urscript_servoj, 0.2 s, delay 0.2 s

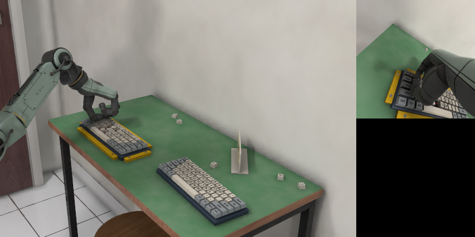R joints -61 -3 122 -25 -86 35, 363 361 25, 5 2 -100, 93 35 6, 0, tips 22 46 127, 25 64 129, 8 52 84, -13 49 74. Torso joints 590. Base. Camera 506 -1043 650, 6 91 -41, 100 -7 1
servoj([-1.0641, -0.0478, 2.1212, -0.4302, -1.5053, 0.6085])
rq_move(255)
set_thumb([0.022, 0.046, 0.127])
set_index([0.025, 0.064, 0.129])
set_middle([0.008, 0.052, 0.084])
set_ring([-0.013, 0.049, 0.074])
set_torso([0.590])
set_base([0.000, 0.000, 0.0000])

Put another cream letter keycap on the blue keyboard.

servoj([-0.9325, -0.0183, 2.1662, -0.3780, -1.5486, 0.5278])
rq_move(231)
set_thumb([0.022, 0.035, 0.129])
set_index([0.024, 0.077, 0.131])
set_middle([0.008, 0.052, 0.089])
set_ring([-0.013, 0.049, 0.080])
set_base([0.000, 0.000, -0.0002])
